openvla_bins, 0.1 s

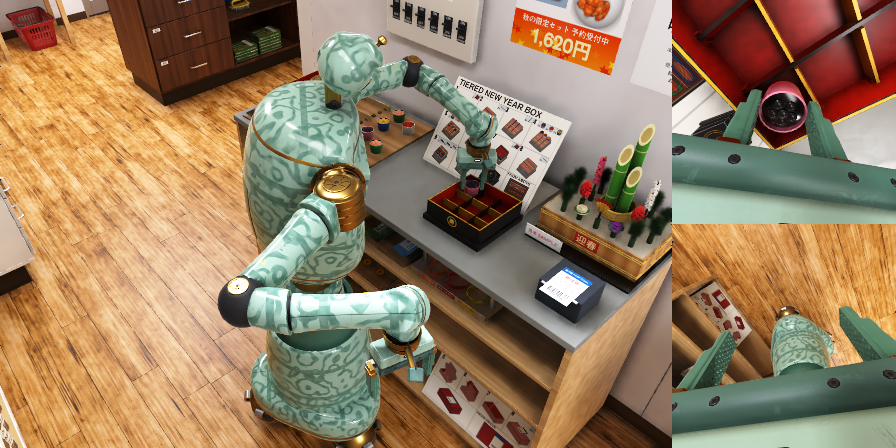R 126 306 1108, 5 76 65, -91 30 -28, 110. L 419 -120 1732, 3 76 64, -100 -3 9, 47. Base. Camera 1112, -4 -76 -65

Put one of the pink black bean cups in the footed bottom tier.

128 128 128 128 128 128 255 128 129 129 128 128 128 97 128 128 128
